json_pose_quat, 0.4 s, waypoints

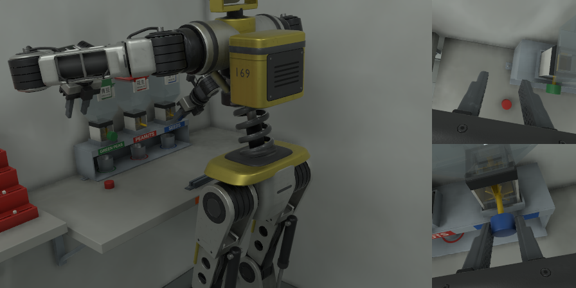R 535 -195 143, 77 7 -64, 10 -100 0, 30. L 508 229 254, 48 3 -88, 4 -100 0, 42. Base. Camera -812 870 610, 70 -64 -32, -69 -73 -4
{"right": {"position": [0.535, -0.195, 0.143], "rotation": [0.018, -0.904, -0.044, -0.424], "gripper": 0.030}, "left": {"position": [0.508, 0.229, 0.254], "rotation": [0.008, -0.968, -0.021, -0.250], "gripper": 0.042}, "base": [0.000, 0.000, 0.000]}

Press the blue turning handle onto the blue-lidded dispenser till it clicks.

{"right": {"position": [0.552, -0.193, 0.142], "rotation": [0.017, -0.904, -0.043, -0.425], "gripper": 0.000}}
